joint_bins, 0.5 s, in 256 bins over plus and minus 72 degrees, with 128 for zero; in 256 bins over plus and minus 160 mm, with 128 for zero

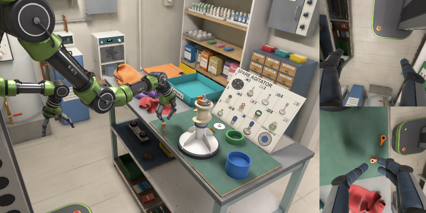R joints -19 27 64 -15 -58 -154, 652 -47 922, -7 0 -100, -100 5 7, 21, tips 0 -19 145, 12 18 147, -12 19 147. L joints 0 -39 116 0 -111 0, 152 221 844, 10 0 -99, -99 0 -10, 126, tips 0 75 145, 12 -74 147, -12 -74 147. Torso joints 760. Base. Camera 34 -1002 1645, 45 74 -50, 86 -50 3

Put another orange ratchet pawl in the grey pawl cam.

128 129 123 131 133 123 42 128 128 128 128 128 128 128 128 128 128 128 128 128 128 128 255 128 128 128 128 128 128 128 128 128 128 128 128 128
